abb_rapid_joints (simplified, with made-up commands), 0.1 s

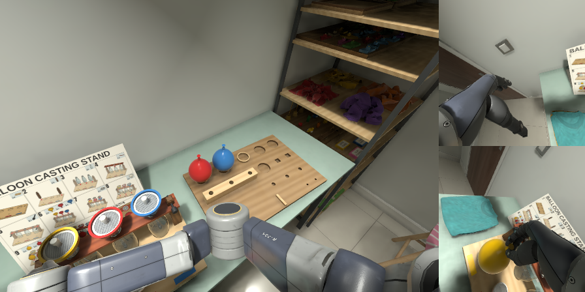R joints -43 58 -63 75 27 -75 42, 219 334 1011, 0 0 -100, 43 90 0, 1, tips 15 38 124, 24 57 126, 6 53 124, -10 43 56, -22 42 51. L joints 50 95 64 84 -54 -107 -68, 162 684 1244, 0 -1 -100, -60 -80 0, 96, tips 15 12 123, 21 -106 124, 4 -106 125, -13 -107 122, -28 -104 102. Torso joints 682. Base. Camera 114 -7 1547, 71 -10 -70, -13 -99 0
T_ROB_R: MoveAbsJ [-43.0,58.1,-63.4,75.4,26.7,-75.1,41.8], v10, fine, tool0;
T_ROB_R: g_MoveTo 1.3;
T_ROB_R: Set_thumb [14.7,38.5,123.8];
T_ROB_R: Set_index [23.6,57.0,125.6];
T_ROB_R: Set_middle [5.7,52.7,124.5];
T_ROB_R: Set_ring [-10.1,43.1,55.7];
T_ROB_R: Set_little [-22.1,42.1,50.8];
T_ROB_L: MoveAbsJ [49.9,95.1,63.8,84.4,-54.3,-107.2,-68.1], v10, fine, tool0;
T_ROB_L: g_MoveTo 96.0;
T_ROB_L: Set_thumb [15.1,12.0,123.1];
T_ROB_L: Set_index [21.1,-105.7,124.2];
T_ROB_L: Set_middle [4.0,-106.2,125.3];
T_ROB_L: Set_ring [-12.5,-106.9,121.5];
T_ROB_L: Set_little [-28.1,-104.4,102.2];
Set_torso [682.3];
Set_base [0.0,0.0,0.0];

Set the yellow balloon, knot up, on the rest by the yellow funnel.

T_ROB_R: MoveAbsJ [-41.9,56.5,-64.0,76.8,24.9,-73.4,42.6], v80, fine, tool0;
T_ROB_R: g_MoveTo 0.0;
T_ROB_R: Set_thumb [16.9,48.0,120.7];
T_ROB_R: Set_index [21.7,48.2,122.4];
T_ROB_R: Set_middle [5.5,50.6,123.7];
T_ROB_R: Set_ring [-10.2,43.3,55.6];
T_ROB_R: Set_little [-21.5,41.7,51.2];
T_ROB_L: MoveAbsJ [49.9,95.1,63.7,84.4,-54.3,-107.2,-68.2], v10, fine, tool0;
